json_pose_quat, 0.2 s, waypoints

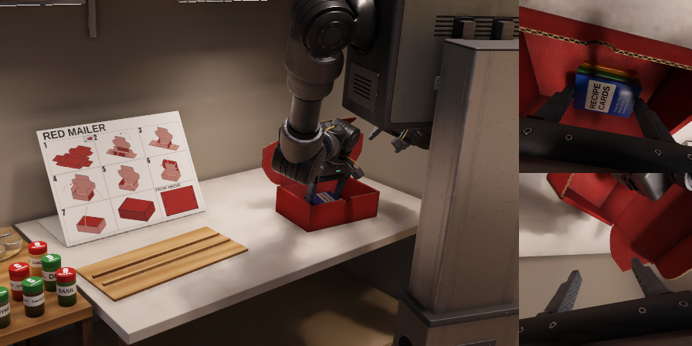R 515 -161 221, 75 6 -66, 28 87 40, 76. L 529 11 61, 27 7 -96, -23 97 0, 89. Base. Camera -1029 741 741, 89 -30 -34, -31 -95 5
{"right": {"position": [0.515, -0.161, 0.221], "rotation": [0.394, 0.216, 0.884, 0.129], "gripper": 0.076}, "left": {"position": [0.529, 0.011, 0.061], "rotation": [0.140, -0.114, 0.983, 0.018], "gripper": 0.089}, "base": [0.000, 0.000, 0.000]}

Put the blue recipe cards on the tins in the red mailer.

{"right": {"position": [0.515, -0.160, 0.220]}, "left": {"position": [0.529, 0.012, 0.060], "rotation": [0.140, -0.114, 0.983, 0.017], "gripper": 0.078}}
